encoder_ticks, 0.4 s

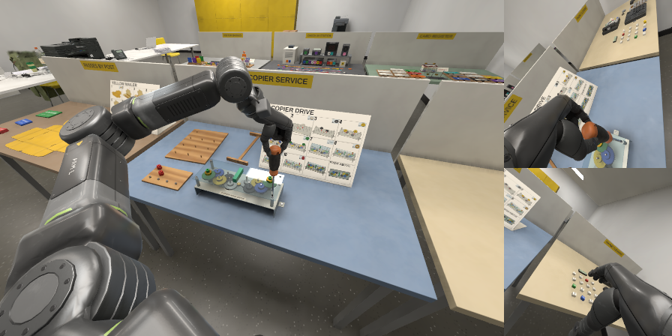R joints -31 64 47 131 58 -53 23, 405 -411 223, 42 2 -91, 91 5 42, 96, tips 15 -12 123, 21 106 124, 4 106 125, -13 107 122, -28 104 102. L joints 103 68 -81 111 91 -71 16, 463 265 289, 0 1 -100, -87 49 0, 12, tips 16 -26 124, 16 -61 125, 7 -45 62, -11 -43 56, -22 -42 51. Torso joints 288. Base. Head 37 38. Camera 80 52 589, 60 47 -64, 60 -80 -3
1691,2772,2578,3542,2708,1449,2305,96,15,-12,123,21,106,124,4,106,125,-13,107,122,-28,104,102,3222,2818,1127,3310,3082,1243,2228,12,16,-26,124,16,-61,125,7,-45,62,-11,-43,56,-22,-42,51,288,0,0,2048,2469,2480

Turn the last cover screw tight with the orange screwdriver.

1691,2771,2578,3542,2707,1449,2305,96,15,-12,123,21,106,124,4,106,125,-13,107,122,-28,104,102,3171,2763,1169,3130,3363,1170,1660,0,17,-36,122,17,-52,123,7,-45,62,-11,-43,55,-22,-42,51,289,0,0,2048,2468,2480
